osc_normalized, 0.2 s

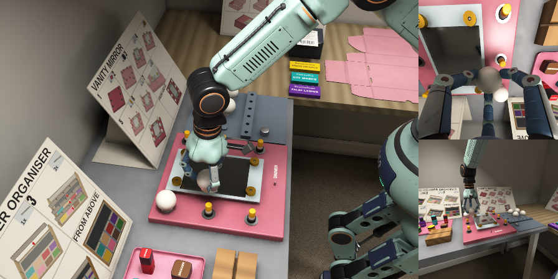R 515 192 117, 1 -1 -100, 53 85 0, 41, tips 0 -28 146, 25 16 146, -24 14 146. Base. Camera 407 822 841, 12 -72 -68, -99 -17 1

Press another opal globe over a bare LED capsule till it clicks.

[-0.033, 0.146, -0.039, 0.000, 0.000, 0.000, 0.62, 0.000, 0.000, 0.000, 0.000, 0.000, 0.000, 0.000, 0.000, 0.000, 0.000, 0.000, 0.000]
